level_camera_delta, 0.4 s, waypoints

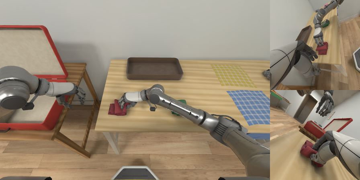R -66 621 379, -43 90 2, -90 -43 4, 8, tips 16 37 134, 25 60 136, 7 62 136, -12 56 132. L -285 465 302, 0 100 0, -83 0 -56, 36, tips 14 -24 135, 25 -77 136, 6 -77 135, -12 -77 131. Base. Head 0 50. Camera 1468, 0 77 64, 100 0 0

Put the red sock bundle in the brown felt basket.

R496457500500501499492t501514495i498489497m500494497r500498499 L500500500t500501499m500500500 B500500500
